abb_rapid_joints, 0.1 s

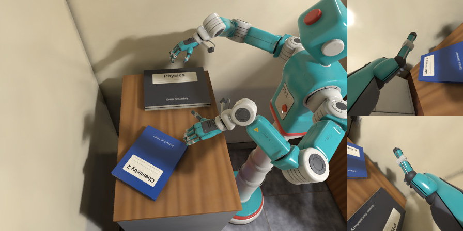R joints 90 42 -59 91 -120 79 -138, 448 -137 267, 22 12 -97, 97 4 23, 13, tips 70 41 41, 14 64 82, 3 65 83, -8 65 80, -20 72 66. L joints 91 50 -66 98 57 -79 52, 436 171 245, 22 -6 -97, -97 -11 -21, 11, tips 70 -41 41, 14 -62 82, 3 -62 83, -8 -62 80, -20 -72 66. Torso joints 586. Camera 531 514 824, -5 -59 -81, -100 8 0
T_ROB_R: MoveAbsJ [89.9,42.1,-58.6,91.2,-120.4,79.0,-137.7], vmax, fine, tool0;
T_ROB_R: g_MoveTo 13.4;
T_ROB_R: Set_thumb [70.1,41.4,40.7];
T_ROB_R: Set_index [13.8,64.4,82.4];
T_ROB_R: Set_middle [2.6,65.0,82.7];
T_ROB_R: Set_ring [-8.3,65.2,80.3];
T_ROB_R: Set_little [-19.6,71.6,65.6];
T_ROB_L: MoveAbsJ [91.1,50.1,-66.1,98.4,57.1,-79.1,52.2], vmax, fine, tool0;
T_ROB_L: g_MoveTo 10.9;
T_ROB_L: Set_thumb [69.9,-41.2,40.6];
T_ROB_L: Set_index [13.8,-62.0,82.3];
T_ROB_L: Set_middle [2.7,-61.9,82.7];
T_ROB_L: Set_ring [-8.2,-62.4,80.2];
T_ROB_L: Set_little [-19.6,-71.6,65.6];
Set_torso [585.9];

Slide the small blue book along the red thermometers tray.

T_ROB_R: MoveAbsJ [86.2,32.6,-60.2,80.2,-130.2,62.9,-136.7], vmax, fine, tool0;
T_ROB_R: g_MoveTo 13.8;
T_ROB_R: Set_thumb [69.6,41.0,40.3];
T_ROB_R: Set_index [13.9,65.1,82.3];
T_ROB_R: Set_middle [2.6,64.8,82.7];
T_ROB_R: Set_ring [-8.3,65.0,80.3];
T_ROB_L: MoveAbsJ [86.9,50.0,-64.5,84.9,50.7,-63.6,48.1], vmax, fine, tool0;
T_ROB_L: g_MoveTo 11.0;
T_ROB_L: Set_thumb [70.4,-41.1,40.6];
T_ROB_L: Set_middle [2.6,-61.7,82.7];
T_ROB_L: Set_ring [-8.3,-62.2,80.2];
